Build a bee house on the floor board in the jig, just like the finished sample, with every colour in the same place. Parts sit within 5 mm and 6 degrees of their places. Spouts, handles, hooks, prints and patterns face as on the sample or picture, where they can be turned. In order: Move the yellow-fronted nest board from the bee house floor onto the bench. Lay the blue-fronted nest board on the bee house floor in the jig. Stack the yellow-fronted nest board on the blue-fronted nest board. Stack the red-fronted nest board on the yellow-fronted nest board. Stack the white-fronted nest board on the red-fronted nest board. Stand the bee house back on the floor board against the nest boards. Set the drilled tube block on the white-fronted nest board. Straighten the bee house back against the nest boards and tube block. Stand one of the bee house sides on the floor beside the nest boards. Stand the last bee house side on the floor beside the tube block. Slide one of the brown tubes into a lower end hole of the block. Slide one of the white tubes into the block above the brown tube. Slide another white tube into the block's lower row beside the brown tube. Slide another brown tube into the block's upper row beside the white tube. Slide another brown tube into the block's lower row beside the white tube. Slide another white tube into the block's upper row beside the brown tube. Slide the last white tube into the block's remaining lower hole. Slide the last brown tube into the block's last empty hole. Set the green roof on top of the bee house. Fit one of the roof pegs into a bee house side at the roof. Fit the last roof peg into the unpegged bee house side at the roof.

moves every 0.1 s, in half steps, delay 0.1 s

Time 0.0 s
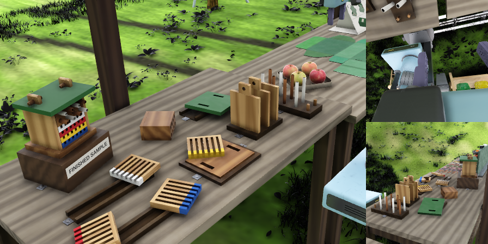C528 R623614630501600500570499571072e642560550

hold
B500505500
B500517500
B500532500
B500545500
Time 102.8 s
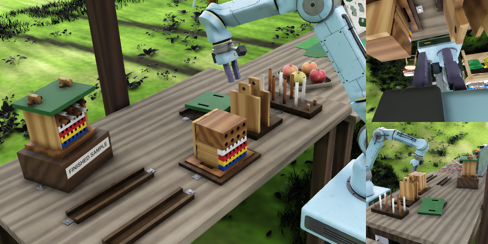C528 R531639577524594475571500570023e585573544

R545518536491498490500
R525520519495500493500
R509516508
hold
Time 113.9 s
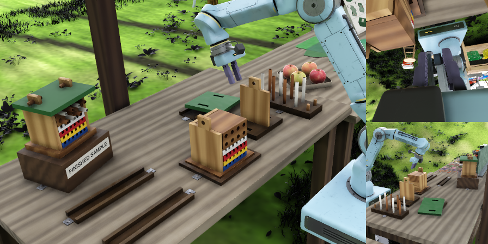C528 R530636568530591471570500571023e584573541

R559506583
R556510578
R552512576
R542518560
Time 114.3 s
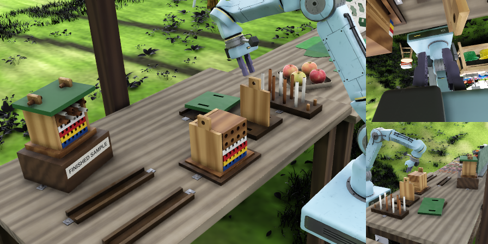C528 R543638585530591470571501571023e588574548

R531524544
R514522523
R505516509
hold
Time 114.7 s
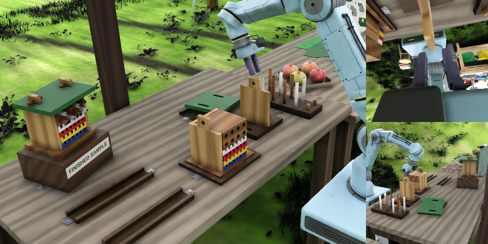C528 R549642594530590470570500571023e590575553

R500502500
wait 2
R500506500
R498512500
R498522500502500500500
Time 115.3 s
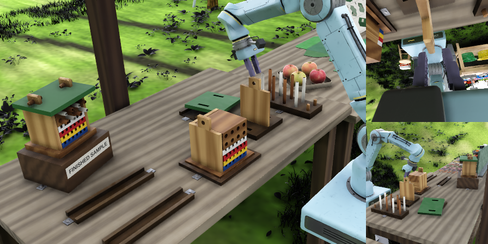C528 R549643594530591470570500571023e590576553

R498528500
R500532500
R500530502
R500524500
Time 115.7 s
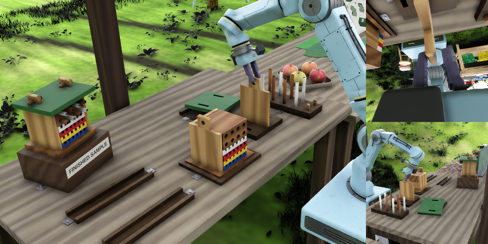C528 R548649594530591471570500571023e589577554

R500514500
R500506500
R500502500
hold
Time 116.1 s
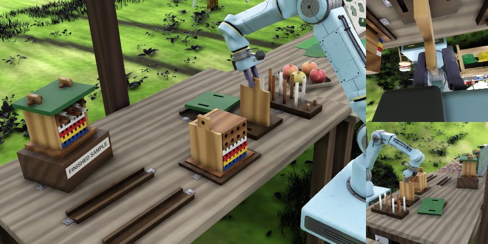C528 R548653594530591471570500571023e588577555

R500500500500500500477
hold
hold
hold
